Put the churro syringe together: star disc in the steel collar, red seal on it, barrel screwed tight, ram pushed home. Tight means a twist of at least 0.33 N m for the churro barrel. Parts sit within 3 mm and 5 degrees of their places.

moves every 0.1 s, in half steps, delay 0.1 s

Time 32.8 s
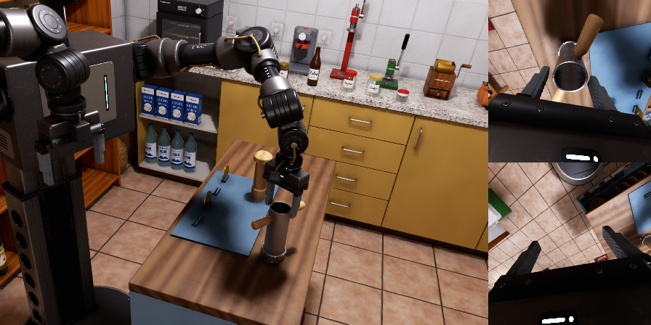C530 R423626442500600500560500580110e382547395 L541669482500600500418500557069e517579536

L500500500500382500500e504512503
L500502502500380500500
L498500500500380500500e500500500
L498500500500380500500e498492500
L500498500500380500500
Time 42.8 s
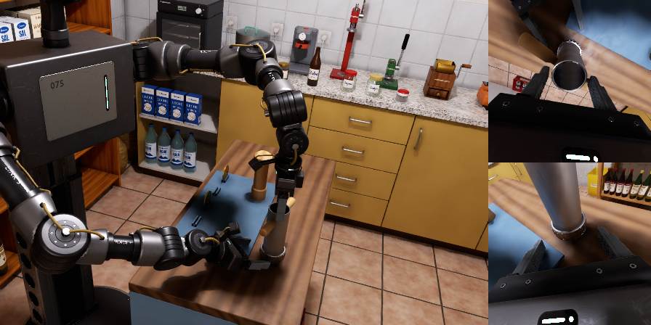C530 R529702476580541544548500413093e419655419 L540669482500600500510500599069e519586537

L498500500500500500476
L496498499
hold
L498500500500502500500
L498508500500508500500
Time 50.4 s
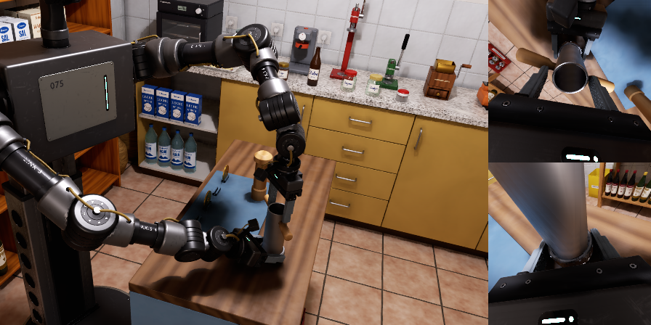C530 R542705483580540544548500413071e430653435 L539670482500600500460500592073e515576535

L494456540500484500500
L491466574500470500500
L490478602500456500500
L488486622500446500500
L486490628502444500500
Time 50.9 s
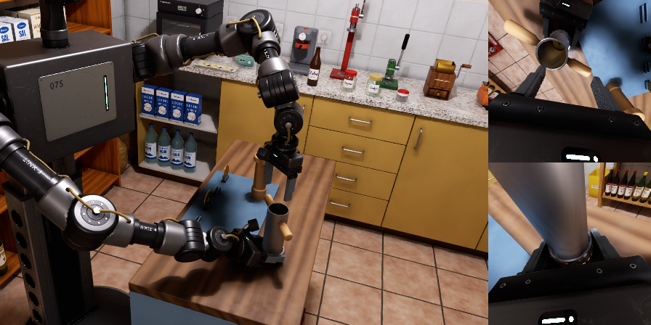C530 R542705483580540544549500413071e430653435 L538661496500600500442501581081e518569551

L485488624502446502503
L487488626502444502500
L487490624500446500500
L486490622500446500500e481508623
L486490607502452500500e477508603
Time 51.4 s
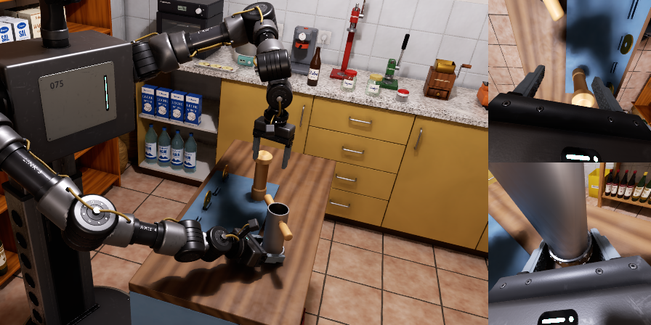C530 R542705483580540544549500413071e430653435 L534658529500600499409501542084e519570586

L490492592502460502500e477512585
L493500564502472502500
L495510534502484500500
L498514512
hold
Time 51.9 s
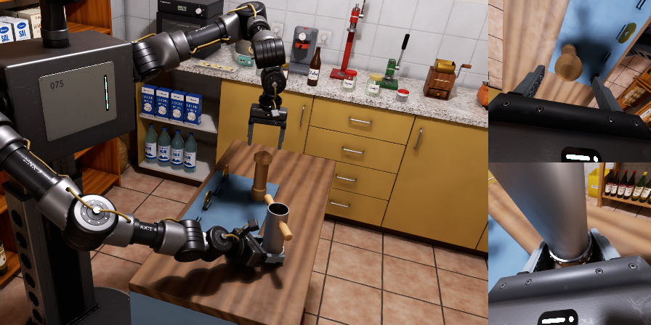C530 R542705483580540544548500412071e430653435 L531657550500600499401500512084e514573606

L500502500
hold
hold
L500514500
L502528500500500500495
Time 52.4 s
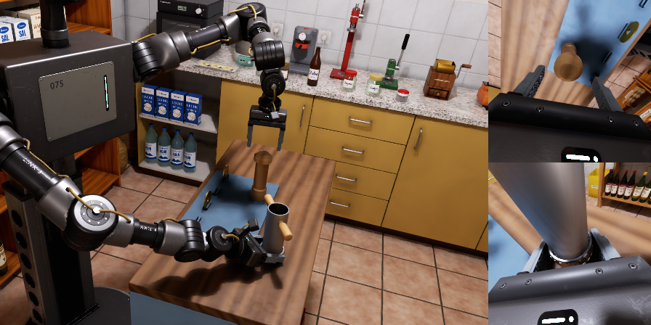C530 R542705483580540544548500412071e430653435 L531658550500600500401500512084e514574606

L502540502
L502542502500500500496
L500536502
L500524500
L500512500
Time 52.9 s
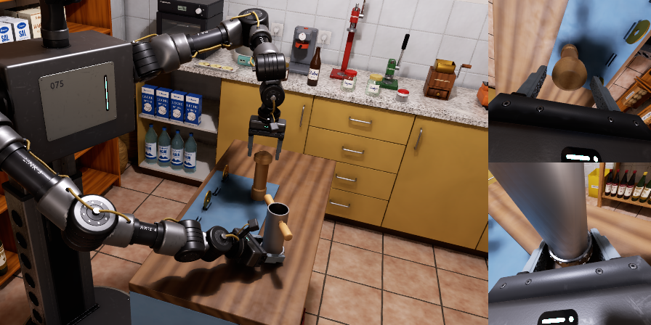C530 R542705483580540544548500412071e430653435 L532668551500600500401500512077e516579606

hold
hold
L498498500500500500468
hold
L500500498
hold
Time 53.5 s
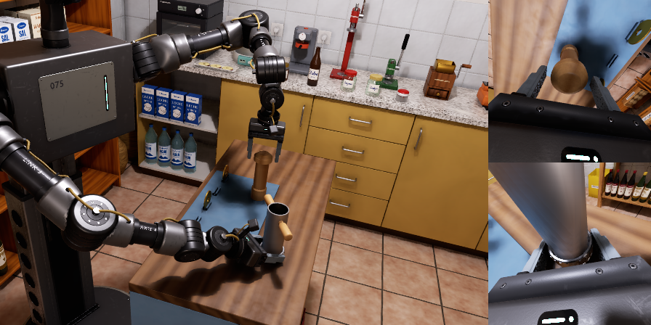C530 R542705483580540544548500412071e430653435 L532669551500600500401500512072e516579606

hold
hold
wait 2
L500478500
L501456496
L501438484
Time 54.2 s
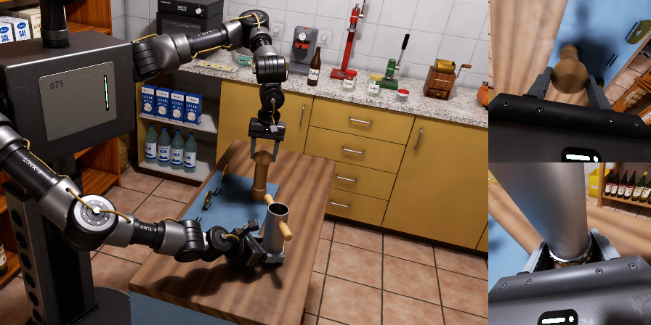C530 R542705483580540544548500413071e430653435 L532668551500600500401500512059e516579606

L502428468e495452473
L506418438e499440445
L507414414e500434420
L508416402e490424406
L510416398e483426401
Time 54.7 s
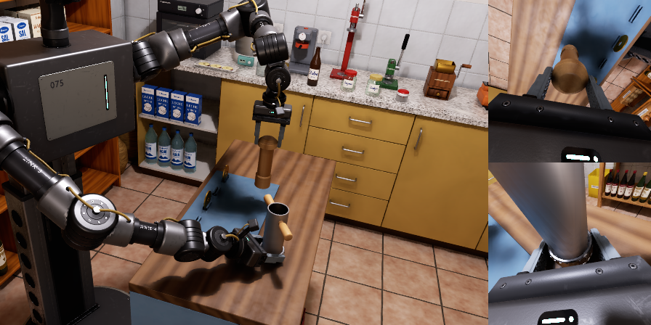C530 R542705483580540544548500412071e430653435 L533649539500600500401500512059e515566595

L511422396e482442396
L511434394e477448391
L513446386e471454380
L512456380e470470376
L512468378e471490372
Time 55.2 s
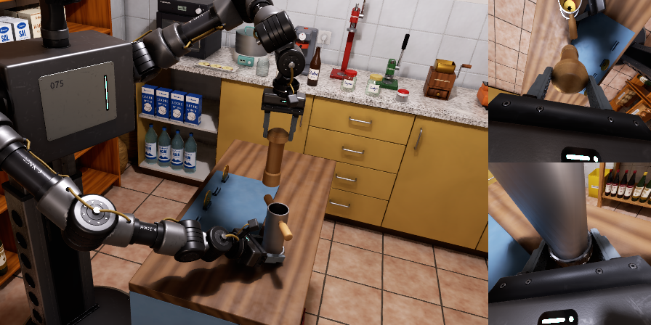C530 R542705483580540544548500412071e430653435 L536630511499600500401499512059e510550566

L511480384e470504374
L509492406e472512396
L507502436
L504512468
L502520488
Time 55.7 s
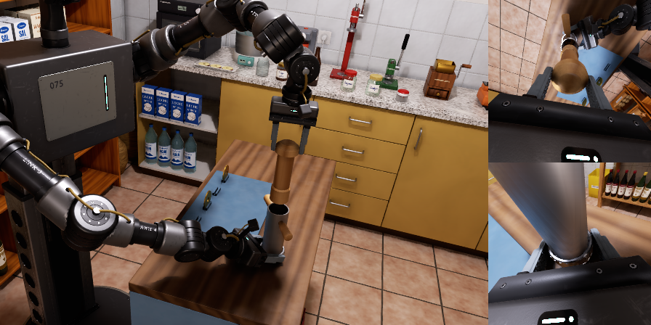C530 R542705483580540544549500413071e430653435 L539625483500600500401500512059e503551536

L500514498
hold
hold
hold
hold
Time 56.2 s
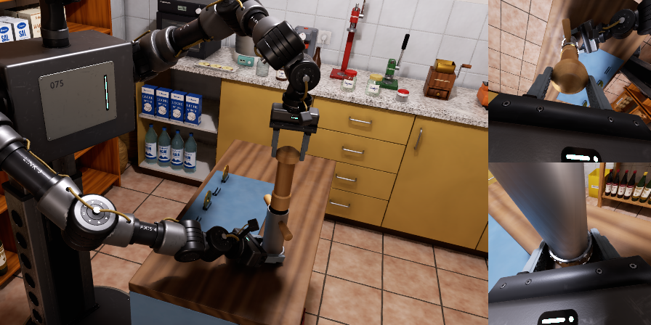C530 R542705483580540544548500413071e430653435 L539628482500600500401500512059e503553534

L500506502
L497514504
L498516502
L498512500
L498512500
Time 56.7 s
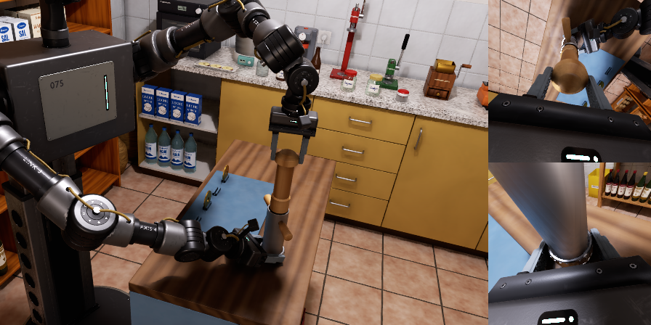C530 R542705483580540544548500413071e430653435 L539631482500600500401500512059e505554535

L498510500
L500506500
hold
hold
hold
L500518500
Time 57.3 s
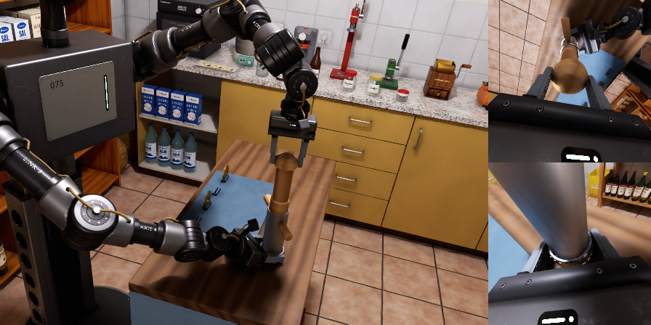C530 R542705483580540544548500413071e430653435 L539633482500600500401500512059e506555536

L500540500
L500562500
L500574498
L500578498
L500578500
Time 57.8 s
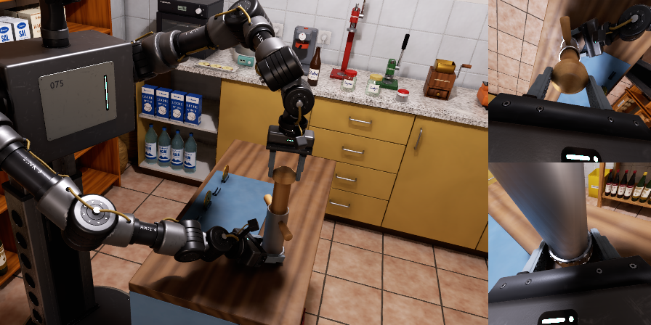C530 R542705483580540544548500412071e430653435 L539645482500600500401500512059e510562536

L500572500
L500564500e520550500
L500544498e516542501
L500530500e508524500
L500518500
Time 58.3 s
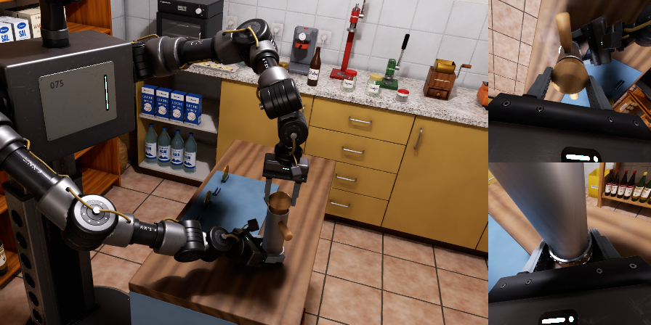C530 R542705483580540544548500412071e430653435 L539663482500600500401500512059e515574536

L500516500
L500514500
L500514500
hold
L500510500
